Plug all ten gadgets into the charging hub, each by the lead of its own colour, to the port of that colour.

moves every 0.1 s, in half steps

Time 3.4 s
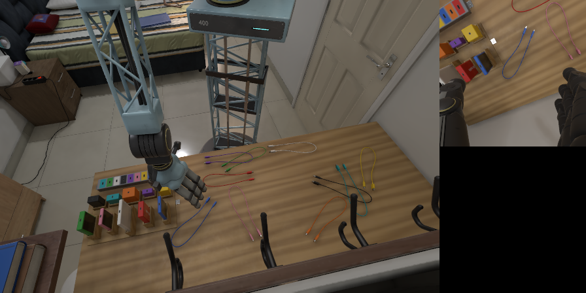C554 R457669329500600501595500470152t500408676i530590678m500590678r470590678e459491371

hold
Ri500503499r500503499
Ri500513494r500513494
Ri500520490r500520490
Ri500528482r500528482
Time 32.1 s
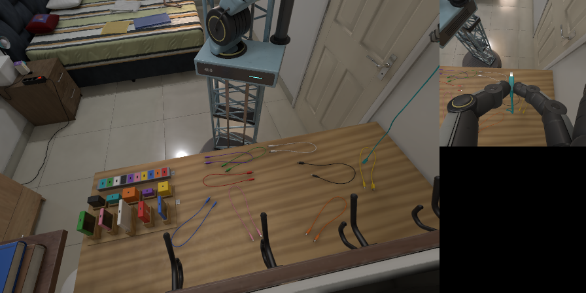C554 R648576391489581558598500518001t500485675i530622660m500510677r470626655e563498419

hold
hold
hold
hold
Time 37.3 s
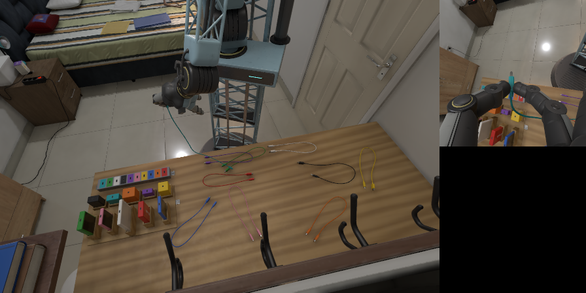C554 R445635399447572544585543532001t500485675i530621660m500510677r470626655e508483418

R382534485472484496500e466504496
R382536485471486495500e464506490
R383538487470486490500
R387540484469486489500
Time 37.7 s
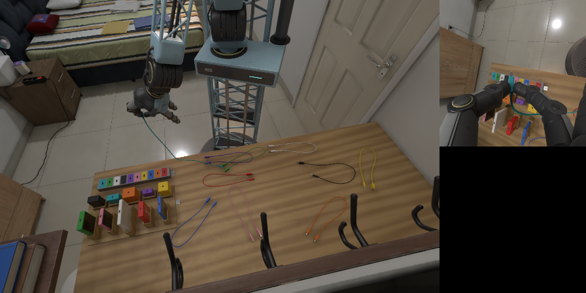C554 R420644395448582524584544532001t500485675i530621660m500510677r470626655e499485415

R399538487471490489500
R415534488474492490500e448522472
R425534488477492490500e446522476
R431532490477492490500e438522485
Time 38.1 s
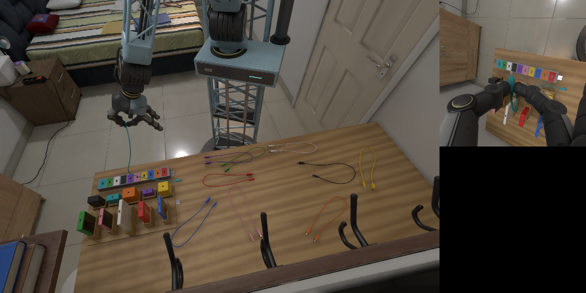C554 R401652392454589505586543529001t500485675i530621660m500510677r470626655e486490409

R438530492480494490500
R444530493480494490500
R441536490479494489500e426526496
R434546490475492487500e423544476
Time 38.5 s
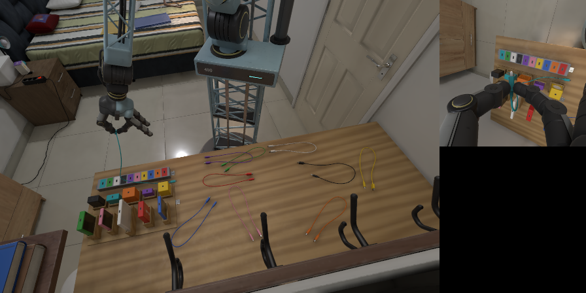C554 R389660390461592490588540526001t500485675i530621660m500510677r470626655e470494409

R427554491471492485500e411558470
R426560489469490483500
R430564488469490483500
R434566490468490482500
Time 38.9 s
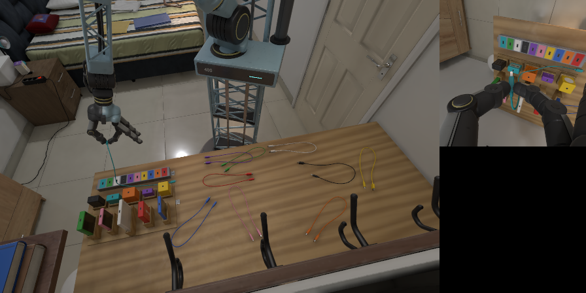C554 R375673387474592469591533524001t500485675i530621660m500510677r470626655e449508405

R436572489466490479500
R436576489467490477500
R437578491469492476500
R441576490472494476500
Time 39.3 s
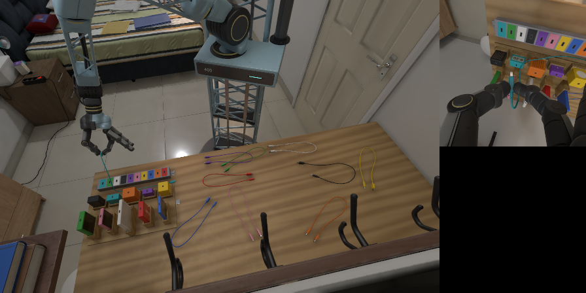C554 R362689384492585448595523523001t500485675i530621660m500510677r470626655e423528408

R444576490474494477500
R446574489476496476500
R446574489477496477500
R447572488478498479500
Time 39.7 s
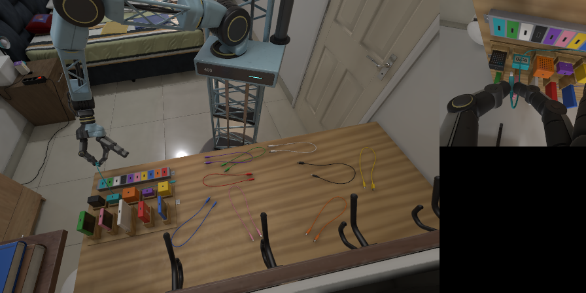C554 R351705381509575435597509524001t500485675i530621660m500510677r470626655e404553415

R450572488478498479500e434626551
R453574488478498482500e435626573
R457578493481500485500e447626569
R464576495485500487500e465624547
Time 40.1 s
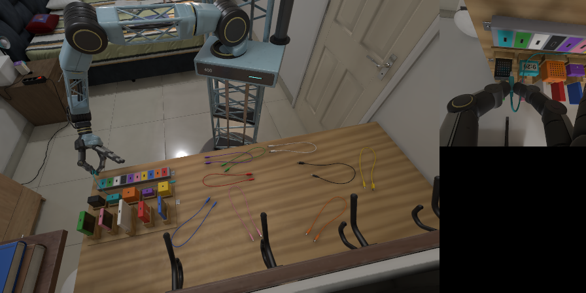C554 R341721378521563425597497525001t500485675i530621660m500510677r470626655e391580427

R477562493488500491500e479604529
R488544494491502495500
R494522499496502498500
hold
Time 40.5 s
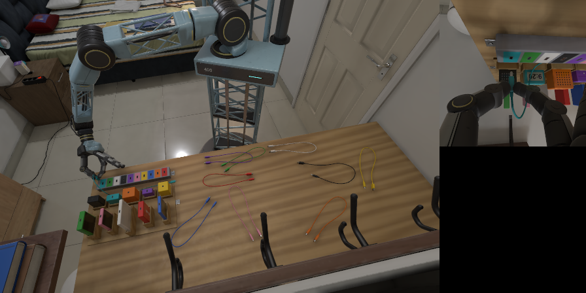C554 R338730377525557422596493526001t500485675i530621660m500510677r470626655e388596431

R499500498
hold
R500502500
R503514498500502500500
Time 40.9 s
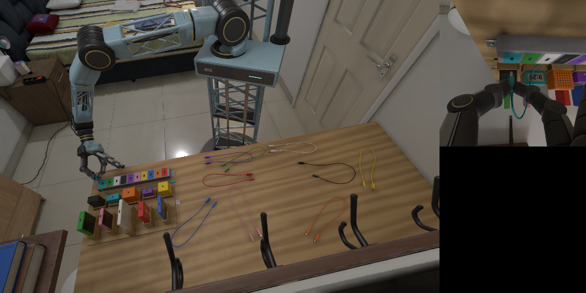C554 R337731377525557422596494526001t500485675i530621660m500510677r470626655e388596431

R504528495
R503530498
R502522499
R500512500
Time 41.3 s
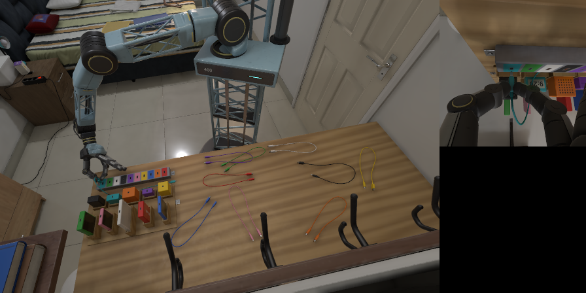C554 R338736377524557422597494525001t500485675i530621660m500510677r470626655e388601431

R500510500
R500510500
R500512500
hold
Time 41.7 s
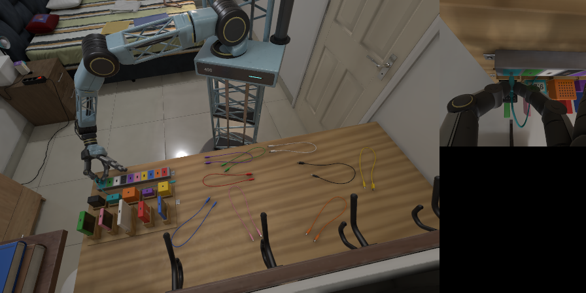C554 R338738377524557422597494525001t500485675i530621660m500510677r470626655e388604432

R500506500
hold
hold
R500512500
R500518497
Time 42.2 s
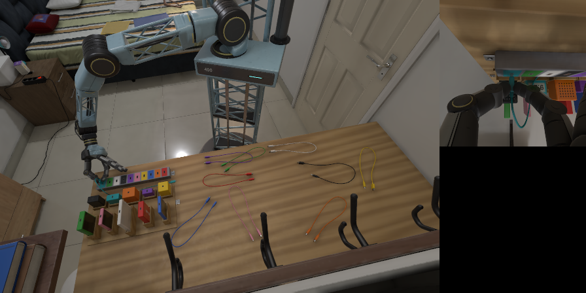C554 R338739377524557421597494525001t500485675i530621660m500510677r470626655e388604432

R502522496
R502526496
hold
hold
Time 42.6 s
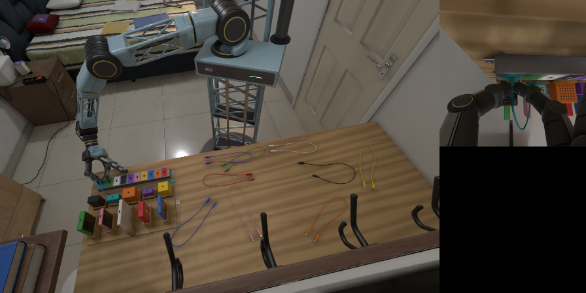C554 R338740376524557421597494525001t500485674i530621660m500510677r470626655e388607432

R500522497
R500524497
hold
hold
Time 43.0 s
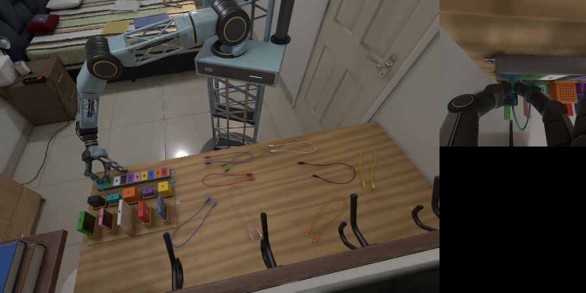C554 R338740376524556421597494525001t500486674i530621660m500511677r470626655e388607432

R502512499t500515493i500504497m500474487
R502502499t500499500i500501500m500499500
R500500500m500500501
R500498503m500499500
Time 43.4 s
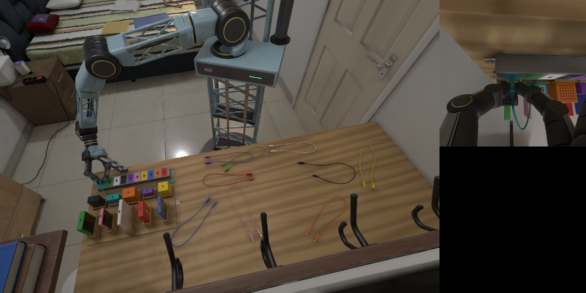C554 R338740376524557422597494525005t500484675i530622659m500513678r470626655e388605432

R497494510t500500499m500499499
R495488516t500499500m500500499
R492474526t500498500m500501499
R492462529t500498500m500501499
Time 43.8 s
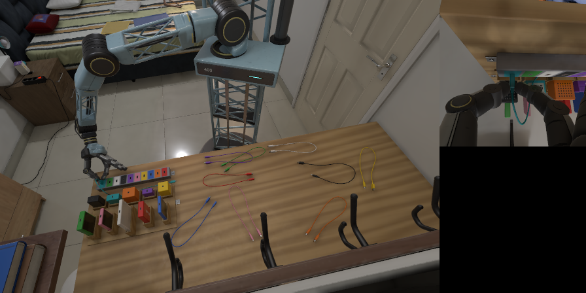C554 R337737380524557422597494525006t500483674i530621661m500513678r470626655e388603433

R493454523i500502498m500504500e494454512
R495450516t500499501i500503497r500499501
R495448514t500499501
R499452511t500499501i500505496
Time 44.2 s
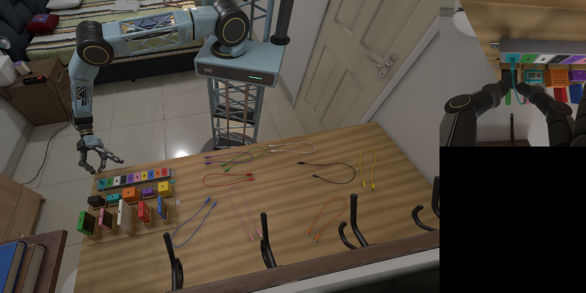C554 R335726384523557422597494525012t500482675i530620661m500517678r470626656e387592435

R501470507t500499501m500501500r500499501
hold
hold
hold
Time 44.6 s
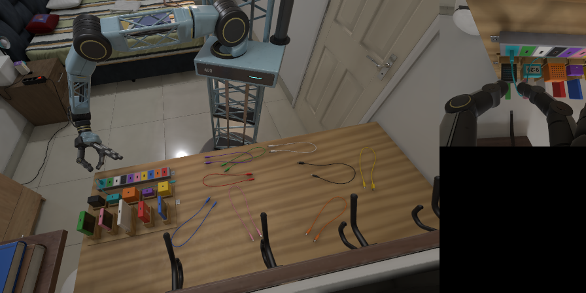C554 R335723385524557422597494525013t500481676i530625657m500517678r470625657e387589435

Rt500499500
Rt500489504m500511504
Rt500469508m500534507
Rt500442504m500555504
Rt500441499m500560497
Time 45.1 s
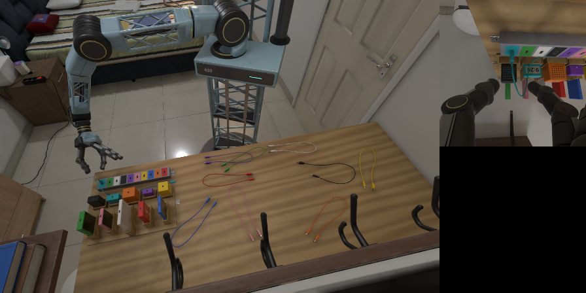C554 R335723385524557422597494525067t500456683i530625657m500547685r470625657e387589435

Rt500452493m500544493
hold
Rt500486495
hold
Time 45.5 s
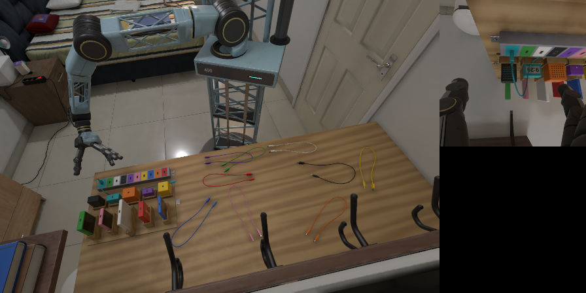C554 R335723385524557422597494525152t500410677i530625657m500589678r470625657e387589435

R502498499t500499499m500499500
R514490499503496500500t500504499m500495500
R530482497506490501500t500507499m500492500
R554486494512480503500t500509499m500490499
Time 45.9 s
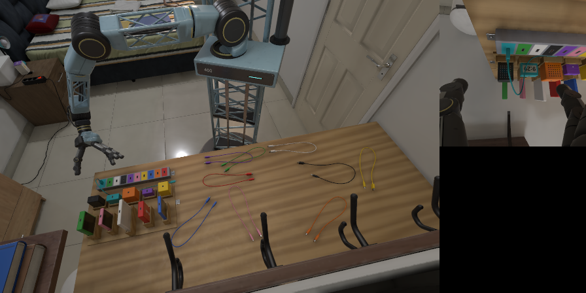C554 R338721385526559423596494528148t500413676i530625657m500585679r470625657e388586433

R572498492519470508500t500510499m500490499
R584502488523460510500t500510500m500489500
R589504487525454513500t500508500m500489500e544456416
R586504487528452516500t500507500m500489500
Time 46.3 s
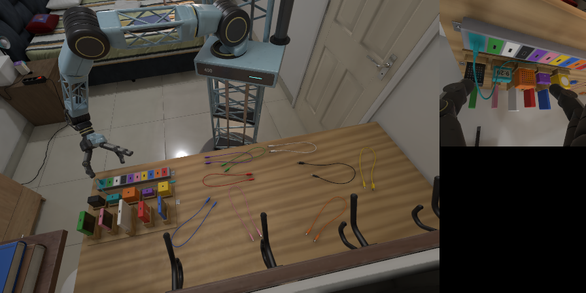C554 R356721383539572442585495552124t500424676i530625657m500572678r470625657e395576418

R583506489526452518500t500506500m500489500
R581504488523450520500t500507500m500489500
R583504489523450523500t500507500m500488500
R580504489522450526500t500508500m500488500
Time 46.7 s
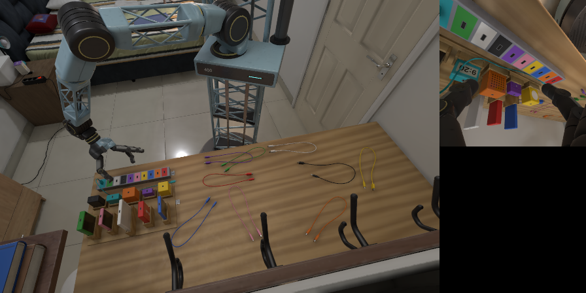C554 R373722382543586470563496578104t500431676i530625657m500558678r470625657e409567398

R580504489521450527500t500509500m500488500
R581506490516450528500t500509500m500488495
R581506490513452530500t500509500m500488490
R584504491510452530500t500509500m500489485e589454441
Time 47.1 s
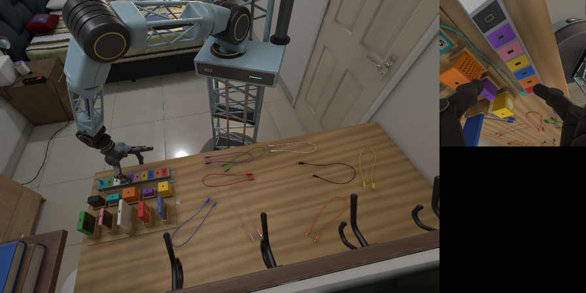C554 R390724381530595494532496595079t500440676i530625657m500542674r470625657e428557382

R587504491509450531500t500509500m500490487e584454452
R588506493506452531500t500509499m500490491e576452467
R588508493503454530500t500510495m500490496e555452486
R576506494501462527500t500511490m500491499e524460504
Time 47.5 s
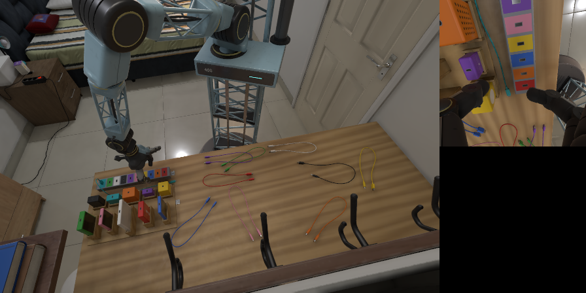C554 R408725379507600504497496600056t500450675i530625657m500530660r470625657e443547376

R565504495499470521500t500511485m500490500e495470519
R560504499498474517500t500511486m500495500
R561510501498474517500t500510490m500495500e431490561
R563512499495474516500t500508495e426510558
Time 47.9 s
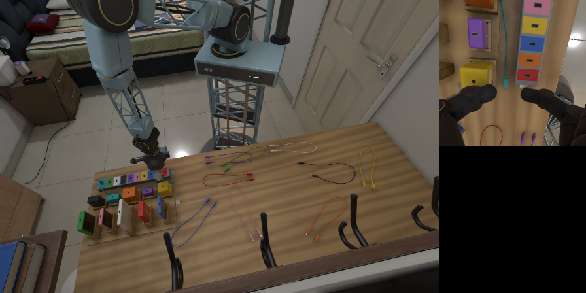C554 R422727379492600503475495597033t500465659i530625657m500522660r470625657e435542384

R555518493494480512500t500507499e439526539
R534526491496490505500t500506501e459534519
R514526499t500506501e476530506
R503512500t500506500e488514504
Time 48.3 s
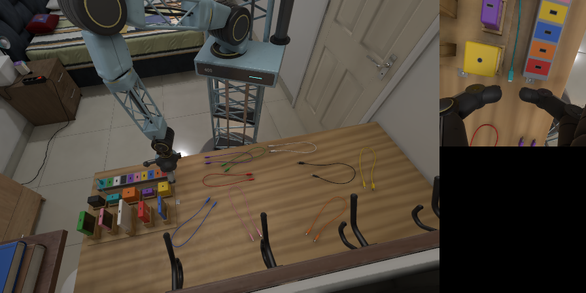C554 R430731378486599499466496594024t500472658i530625657m500520660r470625657e427548388

Rt500505500
Rt500500499m500499500
Rt500502499i500498502m500495498r500498501
R501510502499502506500t500502500i500499500m500499500r500499500
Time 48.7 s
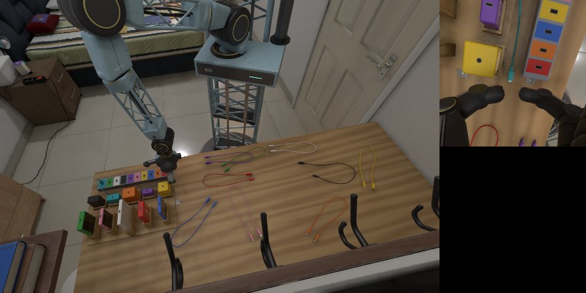C554 R430732378486599499466496594020t500475658i530625657m500519660r470624657e426548389

R503528500499502511500t500503499i500499501m500497498r500499501
R506550501499504521500t500502500i500500499m500502501r500502499
R506566501496506531500i500504496m500502501
R509566498496504531500i500503497
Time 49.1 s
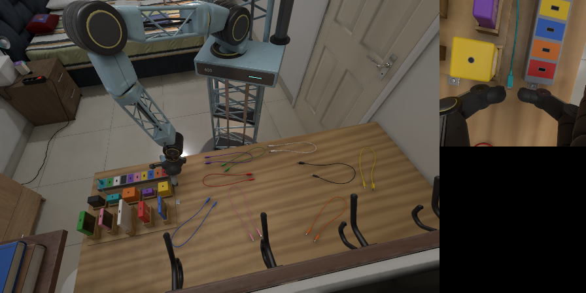C554 R430741378472596498470493595017t500478658i530621660m500518660r470625657e423562385

R507558499497502522500i500505496e503590468
R504546499497502512500
R500536503i500503497
R498522501
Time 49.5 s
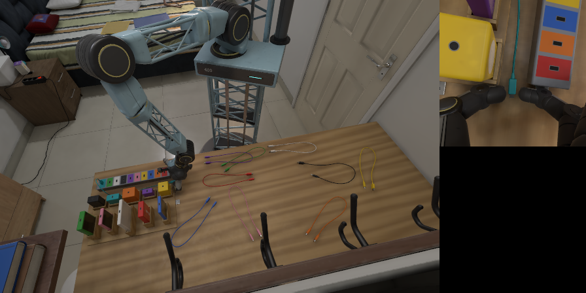C554 R431752378462593497472492596017t500479656i530625657m500519660r470624658e423576380

R498512501
Rt500499503
Rt500498504
Rt500497504
Rt500500503m500496500
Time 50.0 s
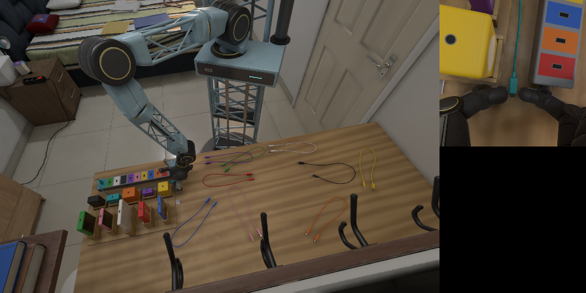C554 R432752378462592496471492596015t500481656i530625657m500519660r470624658e423578380

Rt500502502m500495500
Rm500495500
Rt500502502m500495500
Rt500502502m500495500
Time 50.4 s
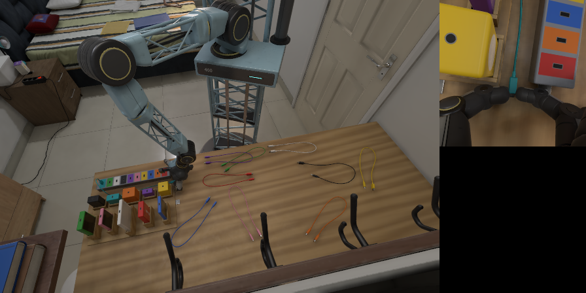C554 R432753378462592496471492595007t500483656i530625657m500514661r470624658e423578380

Rt500500501i500499501m500495497
R494502502i500496503r500499501
R494496502i500495504r500498501
R494492499i500495504m500497498r500498502
R497488500t500502499i500497503m500497499
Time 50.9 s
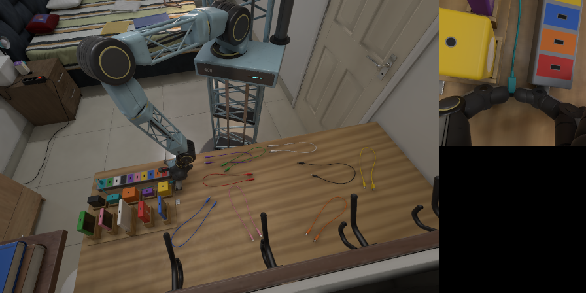C554 R431752378462592497472492596006t500483657i530620660m500512659r470622660e423577380

R498490501t500503499i500497503m500496499r500496503
R498494501t500504498i500496503m500495499r500497502
Rt500505498i500495504m500494498r500497503
Ri500495504m500493497r500500499
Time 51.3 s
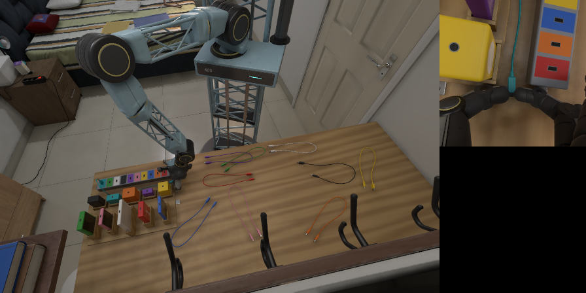C554 R431750378462593497472492596005t500483657i530616664m500512660r470615665e423575380

Rt500506497i500493504m500492496r500501499
R509498505t500507497i500495503m500491496r500498501
R528494516500504500500t500507496i500496503m500490495r500492505
R549494530500510500500t500508496i500494503m500489494e504512495
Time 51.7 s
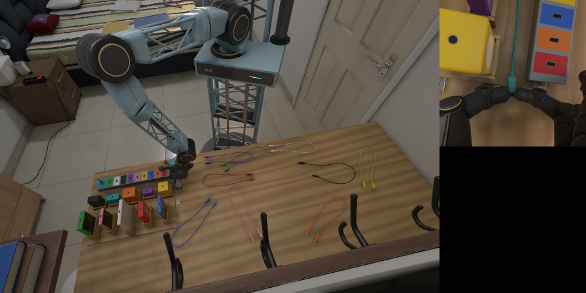C554 R433750380462593497473492596005t500484657i530610668m500512661r470614666e424575380

R567496541500514500500i500493504m500488493r500492505e504522492
R567504541500512500500t500508495i500495503m500487493r500492505e504530489
R550514532t500509495i500495503m500486493r500493504e506536488
R529516518m500485492r500493504e502532493
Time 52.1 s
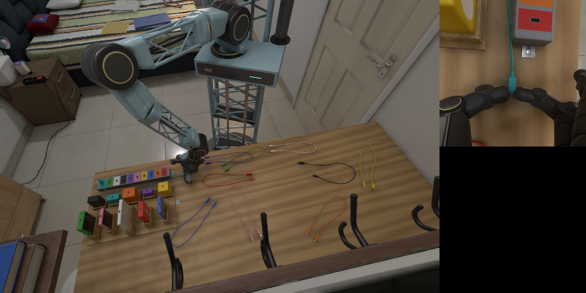C554 R446750388462592500480491598005t500484658i530604672m500512661r470606671e425581378

R513510507500502500500t500510494i500495502r500493504
R504508502m500484491r500493504
Rt500511493i500500499m500483490r500495503
Ri500503499r500496502
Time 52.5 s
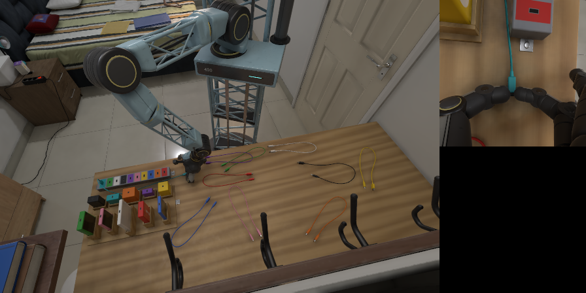C554 R448751389462592503480489597005t500484658i530599674m500512661r470606670e426582376

Rt500506497i500502500m500491495r500498501
Rt500500501i500499501m500499500r500499500
Rt500499500m500501500r500499501
Rr500499501
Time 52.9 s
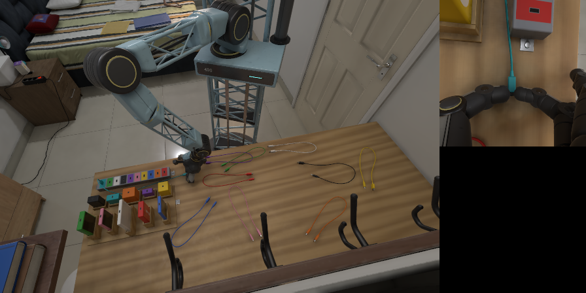C554 R448751389462592502481489598005t500484658i530599674m500512661r470608669e426582376

Rt500498500m500502500
Rt500498500m500502500
Rt500495500i500502499m500506500r500498501
Rt500492500i500513492m500509499r500506496
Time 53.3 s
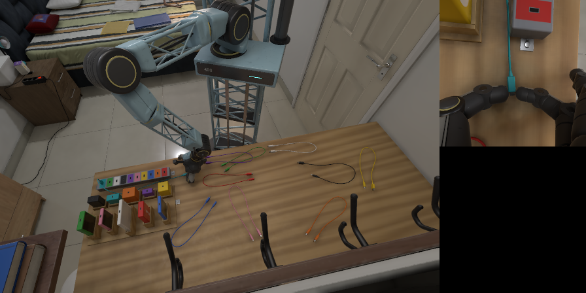C554 R448751389462592502481490598012t500481658i530600674m500516661r470609669e426582376

Rt500494500i500518489r500507495
Ri500519488r500509494
Rt500499500i500514490r500510492
Ri500508493r500513489
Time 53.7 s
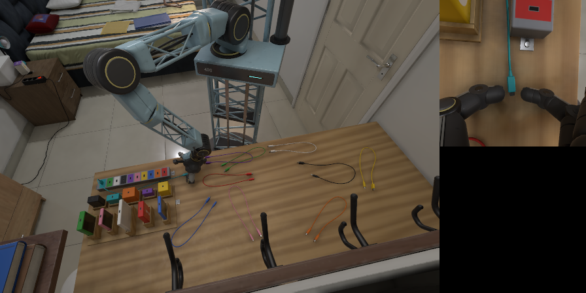C554 R448752389462592501481491598023t500476658i530621660m500522660r470620661e425583377

Ri500504496r500507494
Ri500505496m500499500
Ri500505496
Ri500505496
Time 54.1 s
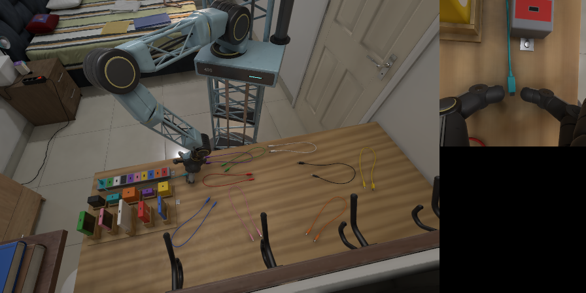C554 R448752389462592501481491598022t500476658i530624658m500522660r470625656e425583377

R499488498502500496500
R497470500503500490500
R494462499504502479500
R490466500507502467500e463424557
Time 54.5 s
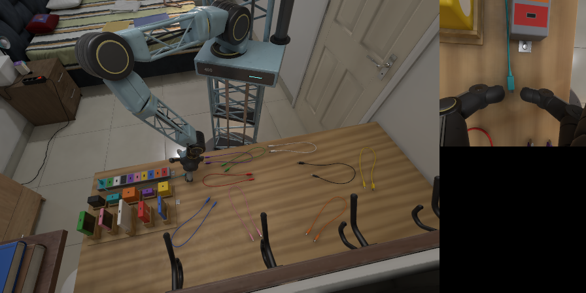C554 R447746389472596504481491598022t500476658i530625657m500521660r470625656e423574381

R490474500509504460500e462426559
R492482499506504465500e484444538
R495488496503502475500e503462513
R496492498504500482500
